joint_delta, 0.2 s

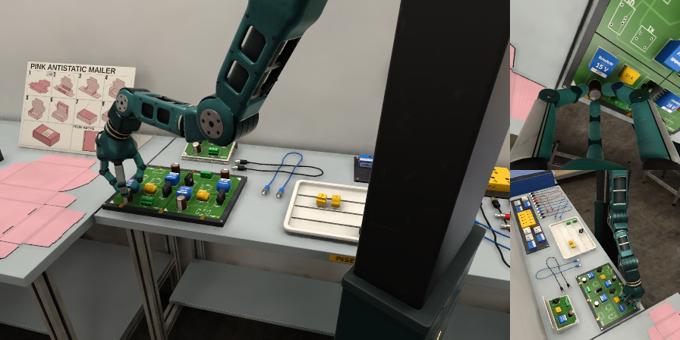R joints -8 22 70 16 -55 155, 562 95 52, 0 0 -100, -88 -48 0, 24, tips 0 -20 152, 18 10 152, -18 10 152. Torso joints 836. Base. Camera -211 431 534, 60 -64 -49, -73 -68 -1

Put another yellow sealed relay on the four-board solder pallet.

R518469606510419487510t500495500i504502500m496503500 B500500500
